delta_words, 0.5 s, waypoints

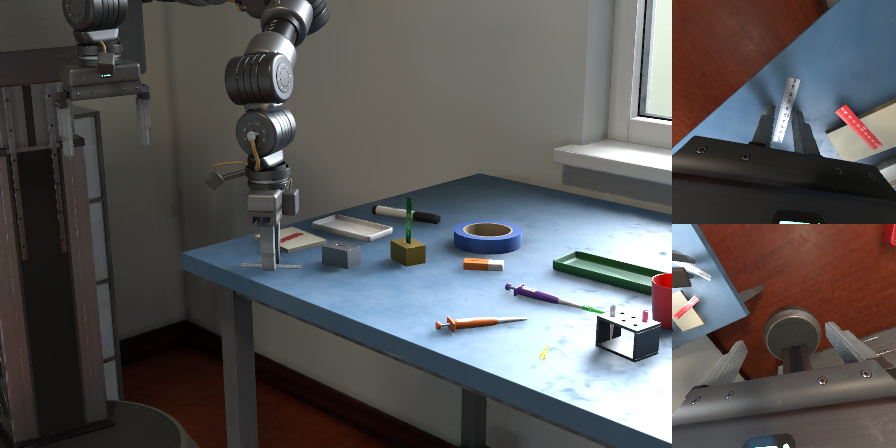R -361 331 1566, 0 100 0, -85 0 -53, 110. L -112 521 1552, 0 100 0, 15 0 99, 25. Camera 533, -1 29 96, 100 2 0

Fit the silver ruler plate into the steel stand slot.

R near 1 L right 1 tipaway 0 close 13
